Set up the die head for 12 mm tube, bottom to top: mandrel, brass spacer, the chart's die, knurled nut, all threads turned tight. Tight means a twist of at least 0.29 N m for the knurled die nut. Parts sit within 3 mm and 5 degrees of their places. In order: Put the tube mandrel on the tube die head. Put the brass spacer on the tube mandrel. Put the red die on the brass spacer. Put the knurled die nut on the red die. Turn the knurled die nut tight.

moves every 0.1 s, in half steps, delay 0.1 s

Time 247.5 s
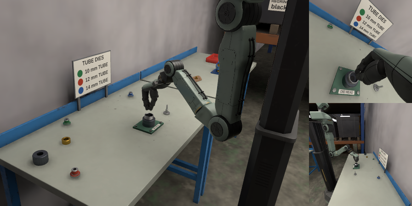C525 R503645558500600500433499574000t519549648i531562650m508563649r487551569e576624478

Rt500502499
R507500509500502500500t500498500i500502500m500503500r500499503
R515500521500506500500t500488501i501511502m500513501r500499505
R529498542500512500500t500479501i501520500m500518500r500499506
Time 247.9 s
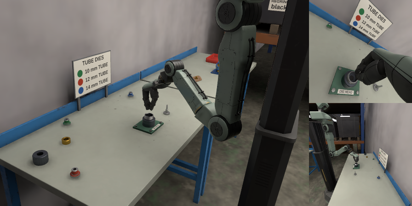C525 R504645560499600500434499575000t519548648i531562650m508564649r487550573e576624478

R546498563500518498500t500480500i500519500m500519500r500499506
R555498579500522498500i499515499m500513500
R558496585500524500500
R560498585500526500500
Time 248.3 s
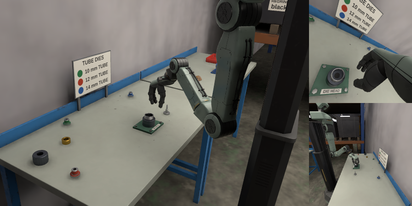C525 R514645574500600500445500584039t519527649i531585650m509586650r487548580e572624482

R560502585500526498500
R554514576502522498500
R544526562502518498500
R530530540502512498500
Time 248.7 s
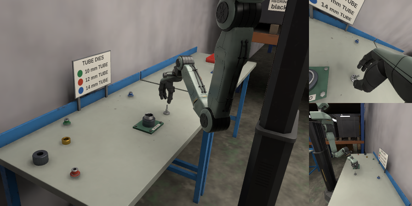C525 R527647592499600499461500592042t519525649i530587650m509587650r487548580e569624491

R513526518
R504518503
hold
hold
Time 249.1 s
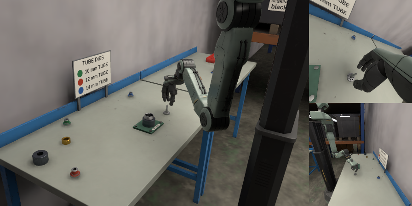C525 R530652596500600500464500593042t519525649i530587650m509587650r487548580e569624492

hold
hold
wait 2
R495514505t500503500i500496499m500498500
R492530509t500505500i500493499m500495500
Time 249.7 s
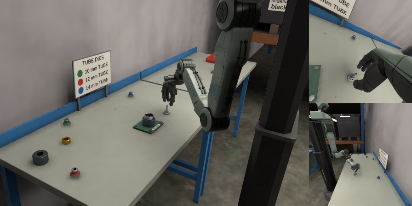C525 R529651596500600500464500593042t519525649i530587650m509587650r487548580e569624492

R495548507t500505500i500494500
R497558506t500504500i500496500m500495500
R498548502t500504500i500497500m500495500
R498530500
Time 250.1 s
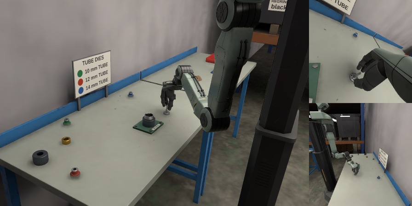C525 R528661597500600500464500593031t520531649i530580650m508582650r487548580e569624491

R500514500m500499500r500500499
Rt500506499i500496500m500497499r500500497
Rt500501500i501500500m500499500r500501500
Rt500502500i500499500m500498500r500500501
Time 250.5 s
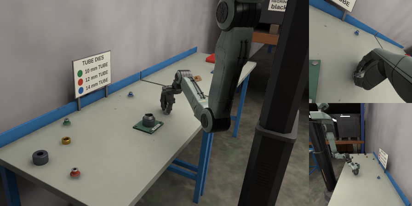C525 R528665597500600500464500593024t520535648i530577650m508578650r487548579e569624490

Rt500498500i500502500m500501500
Rt500499500m500501500
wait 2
R500502498t500501500i500499500m500499500
Rt500504500i500496500m500496500
Ri500496500m500495500
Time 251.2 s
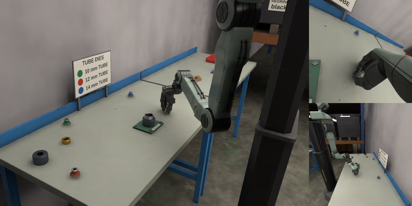C525 R528665597500600500464500593023t520535648i531577650m508577650r487548580e569624490

R500498500t500503500i500495500m500495500
Rt500503500i500495500m500495500
Rt500503500i500495500m500495500
Rt500503500i500495500m500495500
